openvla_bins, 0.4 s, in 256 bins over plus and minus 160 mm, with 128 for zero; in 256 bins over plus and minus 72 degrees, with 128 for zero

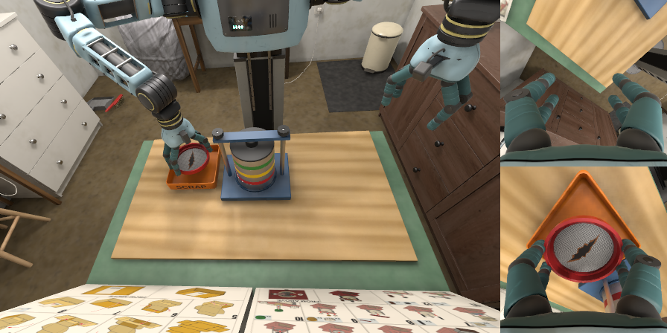R -180 -30 692, 14 62 77, 72 -60 35, 102, tips 18 -59 132, 19 59 132, -19 59 132, -19 -59 132. L 328 -119 457, 9 58 81, -61 -61 51, 79, tips 19 48 131, 19 -48 131, -19 -48 131, -19 48 131. Base. Camera 1404, -9 -58 -81

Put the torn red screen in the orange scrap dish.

129 134 134 128 128 128 199 128 128 128 128 128 128 128 128 128 128 128 128 128 128 128 128 128 128 182 128 128 128 128 128 128 128 128 128 128 128 128 128 128 128
